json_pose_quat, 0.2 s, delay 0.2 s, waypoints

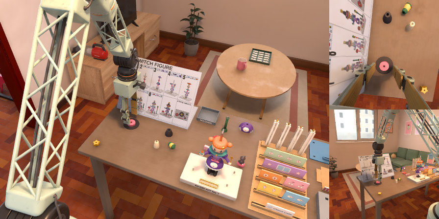R 708 87 64, 0 0 -100, -100 2 0, 69. Camera -125 -415 956, 70 27 -66, 38 -92 3
{"arm": {"position": [0.708, 0.087, 0.064], "rotation": [0.001, 0.701, -0.713, 0.001], "gripper": 0.069}}

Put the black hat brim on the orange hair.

{"arm": {"position": [0.709, 0.086, 0.042], "rotation": [0.000, 0.701, -0.713, 0.000]}}
